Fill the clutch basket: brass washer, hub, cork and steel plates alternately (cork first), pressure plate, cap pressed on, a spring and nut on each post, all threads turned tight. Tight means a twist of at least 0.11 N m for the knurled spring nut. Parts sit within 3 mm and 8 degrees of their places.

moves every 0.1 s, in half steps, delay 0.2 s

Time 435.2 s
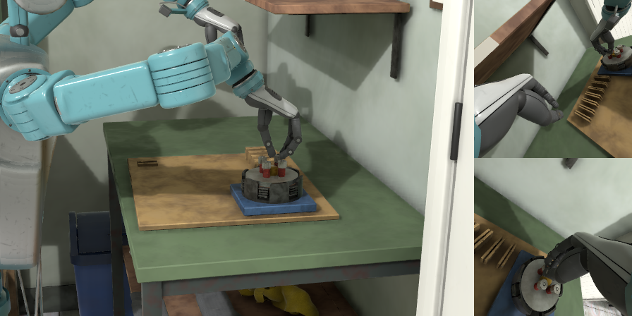C517 R520608625500600500600500494007t515536624i525557626m506557626e478557555 L494579700516599495405517527001t516465624i516441625m507457574e400537743

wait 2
R500498500
R500494500502492500500
R500496500502456500500
R498498500500418500500t500501500i499499499
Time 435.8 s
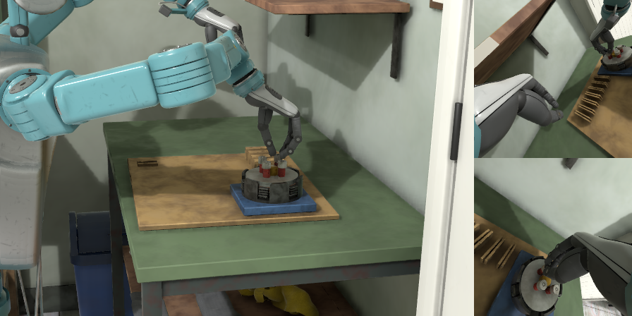C517 R520608625500600500600500494003t516538624i524556625m506557626e478557555 L494579700516599495405517527001t516465624i516441625m507457574e400537743

R498498500500400500500t499500501i500499500
R498498500502398500500t499499501e478526454
R500498500502400500500t499496501i500499500
R500498500502404500500m500499499
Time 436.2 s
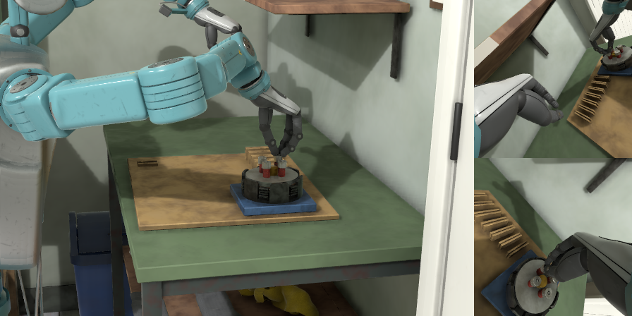C517 R520607625499600500590501543000t517541623i523556625m506556625e474562546 L495579700516599495405517527001t516465624i516441625m507457574e400537743

R500500500502406498500
R500500502500404498500t499499500m501501499
R498500500500400500500i500499500
R500500500500396500500i501500500m500502501
